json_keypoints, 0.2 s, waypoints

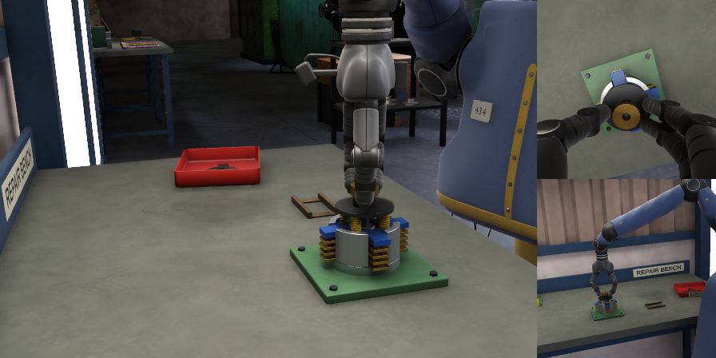R 701 273 120, 1 0 -100, -58 -81 -1, 41, tips 0 -33 177, 15 30 178, -15 31 178. Base. Camera 1172 902 347, -45 -85 -27, -88 48 -4
{"arm": {"points": [699.9, 273.3, 240.1, 719.2, 298.0, 120.3, 683.8, 248.6, 119.8], "thumb": [0.0, -32.8, 176.5], "index": [15.2, 30.3, 178.2], "middle": [-15.2, 30.7, 177.9]}, "base": [0.0, 0.0, 0.000]}

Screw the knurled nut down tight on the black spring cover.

{"arm": {"points": [700.1, 273.5, 240.4, 709.2, 303.0, 120.5, 693.5, 244.0, 120.3], "thumb": [0.0, -33.3, 176.5], "index": [15.2, 30.2, 177.8], "middle": [-15.2, 30.2, 177.7]}, "base": [-0.1, -0.1, 0.000]}
